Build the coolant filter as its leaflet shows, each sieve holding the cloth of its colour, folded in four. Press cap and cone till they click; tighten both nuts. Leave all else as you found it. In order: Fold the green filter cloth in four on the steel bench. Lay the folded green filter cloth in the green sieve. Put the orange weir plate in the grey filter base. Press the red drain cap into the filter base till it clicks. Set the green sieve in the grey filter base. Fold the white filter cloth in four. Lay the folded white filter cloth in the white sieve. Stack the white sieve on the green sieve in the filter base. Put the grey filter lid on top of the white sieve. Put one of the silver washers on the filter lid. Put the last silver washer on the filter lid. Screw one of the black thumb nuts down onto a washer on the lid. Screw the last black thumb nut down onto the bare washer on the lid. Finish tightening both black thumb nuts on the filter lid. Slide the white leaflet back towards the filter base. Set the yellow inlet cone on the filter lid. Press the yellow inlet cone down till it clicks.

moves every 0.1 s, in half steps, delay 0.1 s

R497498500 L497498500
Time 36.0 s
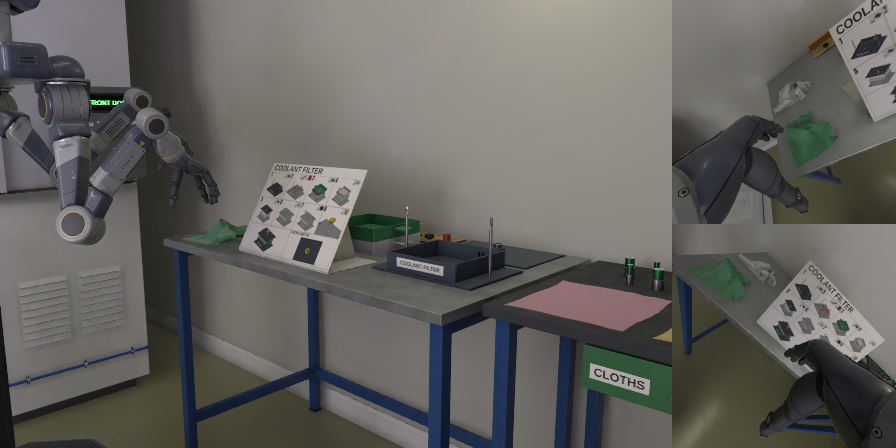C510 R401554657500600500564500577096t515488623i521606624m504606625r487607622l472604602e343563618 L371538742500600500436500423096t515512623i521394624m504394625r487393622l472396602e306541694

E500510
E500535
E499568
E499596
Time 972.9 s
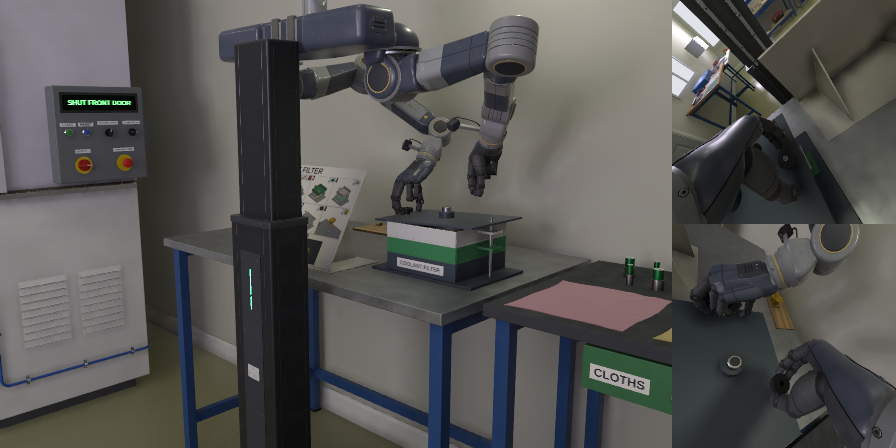C510 R589548649500600500498500600023t515525625i524564626m506564625r490543556l478542551e580468551 L547563674499600500576501566054t512491624i524422625m507422625r490460566l479461559e520469726

hold
Lt501498500
hold
hold
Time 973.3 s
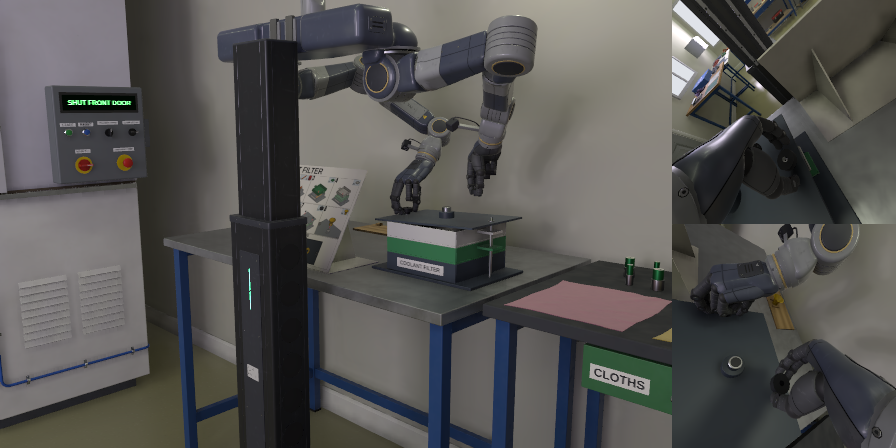C510 R589548649500600500498500600023t515525625i524564626m506564625r490543556l478542551e580469552 L547563674499600500575501566047t515484624i524422625m507422625r490460566l479461559e520469726

hold
hold
hold
hold
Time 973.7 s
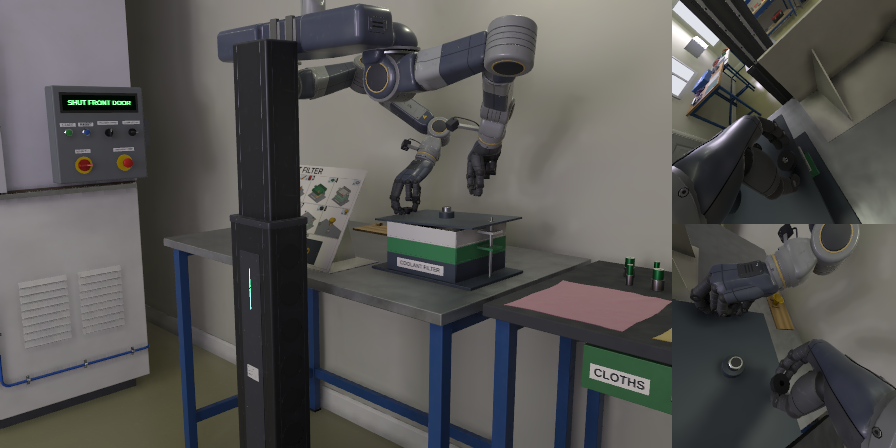C510 R589548649500600500498500600023t515525625i524564626m506564625r490543556l478542551e580468551 L547563674499600500575501566047t515484624i524422625m507422625r490460566l479461559e520469726

hold
L498502503
hold
hold
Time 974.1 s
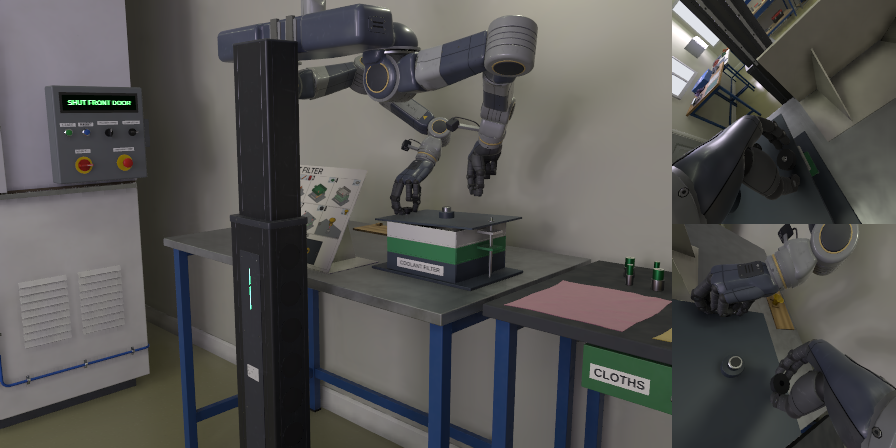C510 R589548649500600500498500600023t515525625i524564626m506564625r490543556l478542551e580469551 L547564675499600500575501566047t515484624i524422625m507422625r490460566l479461559e520470726

hold
L496498499498524499500
L497498500498546499500
L498498499500554500500
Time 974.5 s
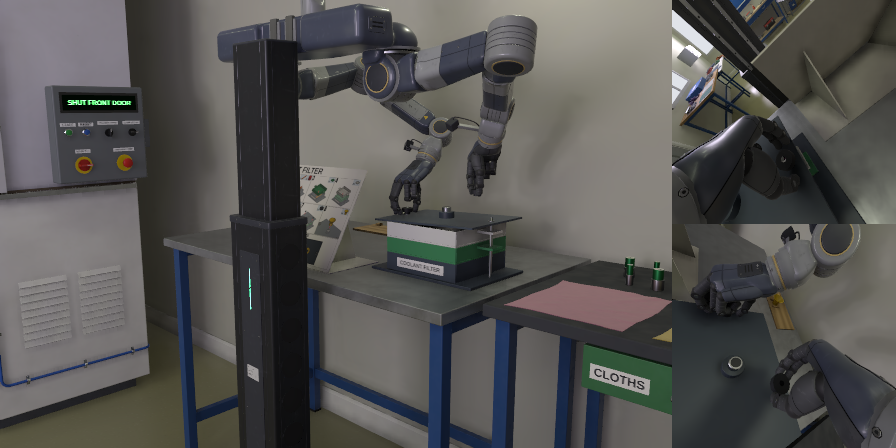C510 R589548649500600500498500600023t515525625i524564626m506564625r490543556l478542551e580469551 L547564675500600499586501552047t515484624i524422625m507422625r490460566l479461559e522470723

L498500499501556498500e520516468
L497500498501554498500
L496498499500550500500
L496498502500532500500
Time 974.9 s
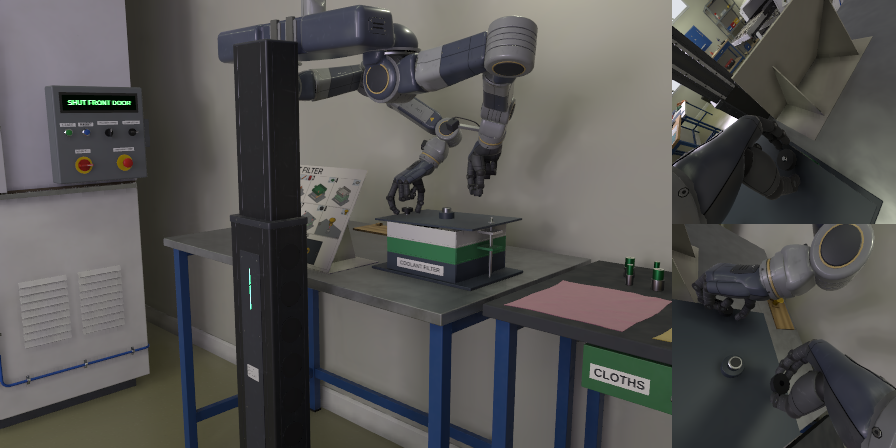C510 R589548649500600500498500600023t515525625i524564626m506564625r490543556l478542551e580469551 L547563674500600499599500513047t515484624i524422625m507422625r490460566l479461559e526472716

hold
L497500500
hold
hold
L497500498
